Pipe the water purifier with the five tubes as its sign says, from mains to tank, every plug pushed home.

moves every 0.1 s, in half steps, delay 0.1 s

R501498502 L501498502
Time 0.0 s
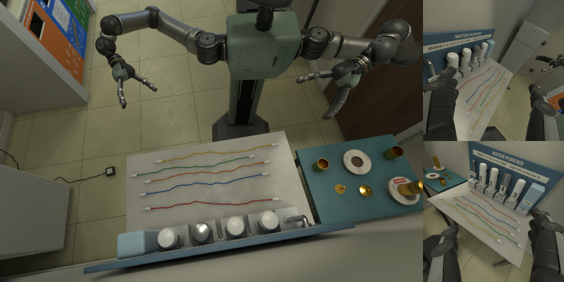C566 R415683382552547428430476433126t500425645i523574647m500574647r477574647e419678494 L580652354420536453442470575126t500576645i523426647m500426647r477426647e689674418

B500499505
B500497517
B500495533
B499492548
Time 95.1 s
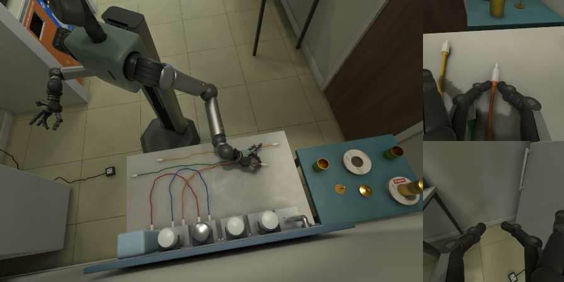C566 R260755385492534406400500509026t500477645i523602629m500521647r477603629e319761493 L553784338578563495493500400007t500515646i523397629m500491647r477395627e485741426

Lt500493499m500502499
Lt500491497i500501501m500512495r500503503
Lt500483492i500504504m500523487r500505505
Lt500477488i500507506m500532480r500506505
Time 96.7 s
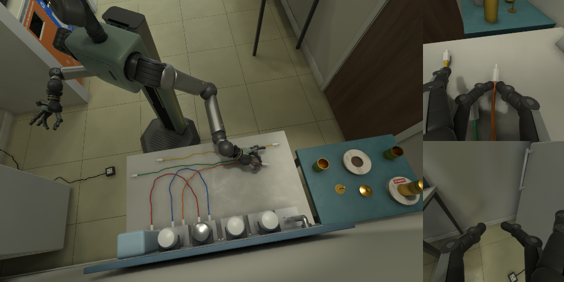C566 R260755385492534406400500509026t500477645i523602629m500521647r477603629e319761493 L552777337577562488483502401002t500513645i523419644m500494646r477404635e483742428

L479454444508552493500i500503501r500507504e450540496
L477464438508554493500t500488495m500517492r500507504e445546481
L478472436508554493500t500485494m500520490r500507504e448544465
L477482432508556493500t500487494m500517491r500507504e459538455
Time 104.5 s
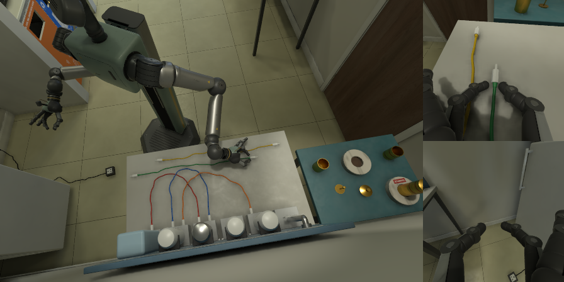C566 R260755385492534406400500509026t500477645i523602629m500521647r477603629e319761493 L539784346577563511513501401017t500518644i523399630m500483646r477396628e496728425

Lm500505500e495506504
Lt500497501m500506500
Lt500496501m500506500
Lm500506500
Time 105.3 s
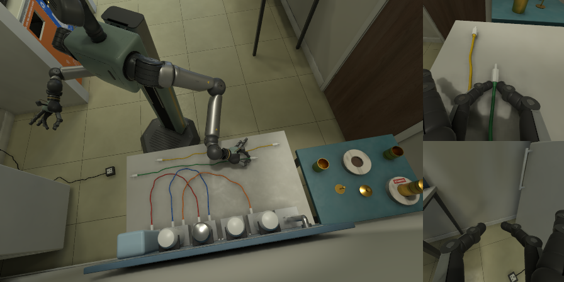C566 R260755385492534406400500509026t500477645i523602629m500521647r477603629e319761493 L538784346578562509512500401005t500514646i523397629m500492648r477395627e496728424

Lt500479489i500507506m500530481
Lt500477489i500507506m500531480
Li500507506
Li500507505
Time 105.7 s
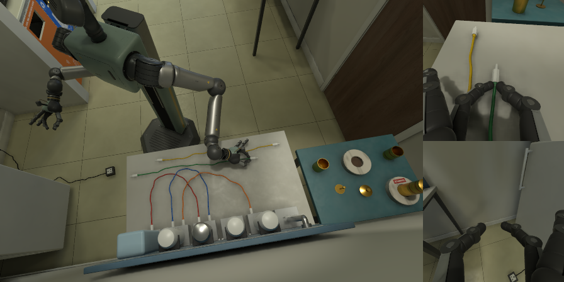C566 R260755385492534406400500509026t500477645i523602629m500521647r477603629e319761493 L538784346577563510512500401002t500513645i523403634m500494647r477395626e496728424

Li500506504r500507506
Li500505503
Li500506503
L500520513i500506503
L500512513i500506503
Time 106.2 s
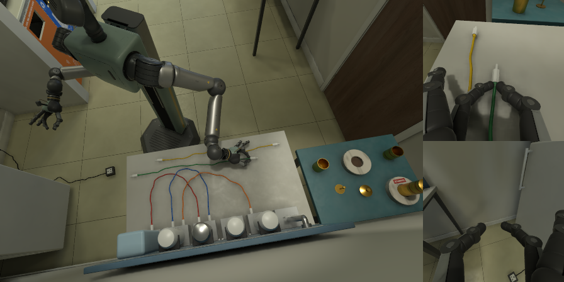C566 R260755385492534406400500509026t500477645i523602629m500521647r477603629e319761493 L538784346577563510512500401002t500513645i523414641m500494647r477395627e496728424

L501502510i500507503r500507506
L503488508498504501500i500506503r500506505e505490509
L502474506497514499500r500506505
L500460500501526496500t500481491i500503501m500528484r500506505
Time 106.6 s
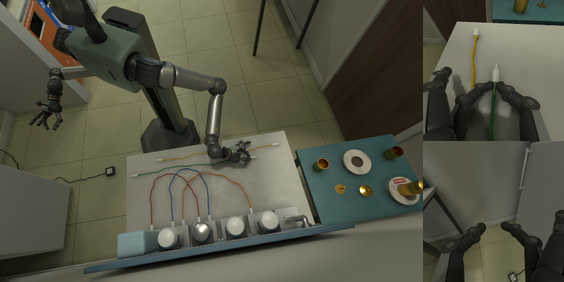C566 R260755384492534406400500509026t500477645i523602629m500521647r477603629e319761493 L539782347577563509510502400002t500513645i523421644m500494647r477401632e496727425

L499454492502536495500t500487494i500502501m500519490r500506505
L502460480505546496500t500489496m500515493r500507505
L505470473507550496500t500488495m500517491r500507504
L507474470508552493500t500486494m500520490r500507504e392590548
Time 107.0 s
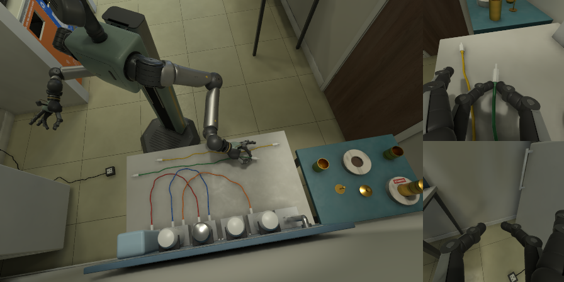C566 R260755385492534406400500509026t500477645i523602629m500521647r477603629e319761493 L539774344578562488481505402003t500514645i523423645m500493647r477408637e491730435

L509476470508554491500t500484493m500523488r500507504e376594526
L509478471506554492500t500482491i500499500m500526485r500506503e373592495
L507480472506552494500t500479490m500529482r500506503e398574467
L507482472509550495500t500478489m500531480r500505503e442546454
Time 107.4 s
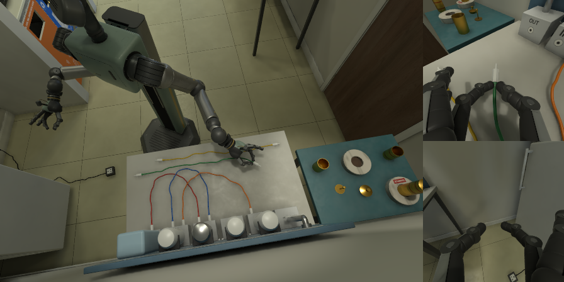C566 R260755385492534406400500509026t500477645i523602629m500521647r477603629e319761493 L541769336571559462445512417002t500513645i523422645m500494647r477416642e467750440

L507486472509552495500e488520458
L509492470507552496500r500504502e526498470
L510494467508554497500e555480481
L509496465509554497500
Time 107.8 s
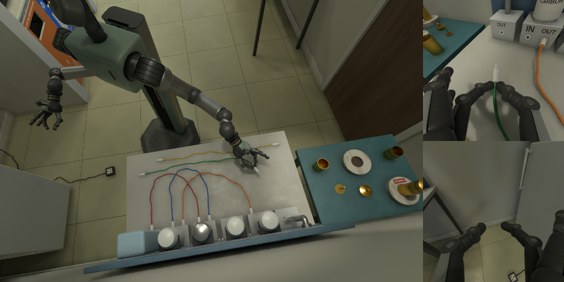C566 R260755385492534406400500509026t500477645i523602629m500521647r477603629e319761493 L542767329554559441419519445002t500513645i523422645m500494647r477421644e462756432

L508498461511554496500
L510500444508544497500
L515502421504530499500
L514512413502514499500t500480490m500528483
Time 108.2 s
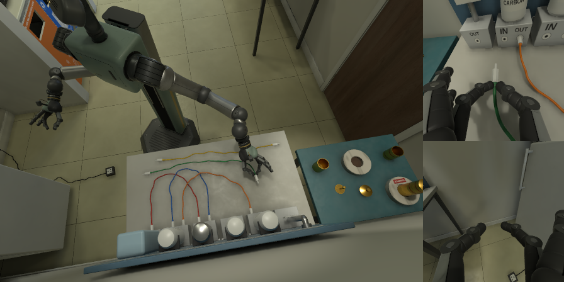C566 R260755385492534406400500509026t500477645i523602629m500521647r477603629e319761493 L544767318532562429405523477002t500513645i523422645m500494647r477422645e477748427

L513524420t500478489m500530481
L510532431
L509530440499500498500
L508522451
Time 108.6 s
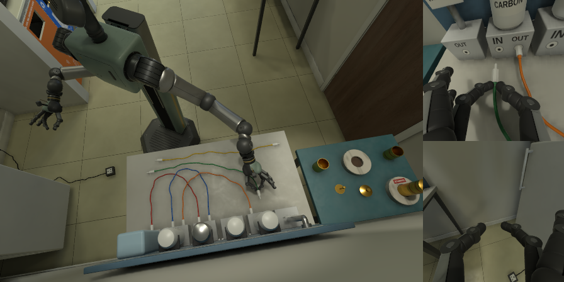C566 R260755385492534406400500509026t500477645i523602629m500521647r477603629e319761493 L546773300530563428405523481002t500513645i523422645m500494647r477422645e483745414

L507512464
L504504480t500479489
Lt500485493i500501500m500522488r500501501
L498496501t500489496m500515493
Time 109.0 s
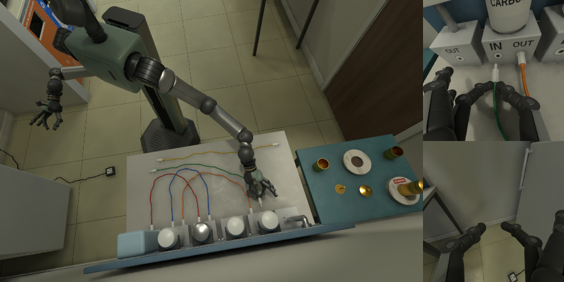C566 R260755385492534406400500509026t500477645i523602629m500521647r477603629e319761493 L548776293530562428405524481002t500513645i523422645m500494647r477422645e484744407

hold
hold
L499498492502502499500
L500498481503504501500
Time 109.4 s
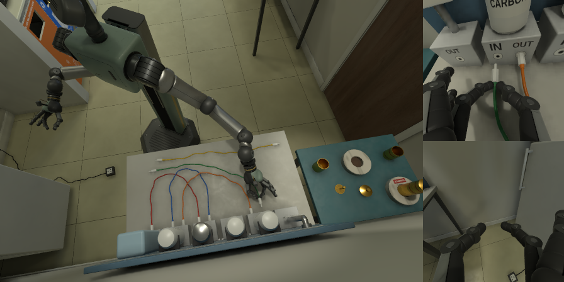C566 R260755385492534406400500509026t500477645i523602629m500521647r477603629e319761493 L548775293530562428405524481003t500513645i523423645m500493647r477423646e484744407

L500496477
L501496478
L502498480502500499500
L502498480
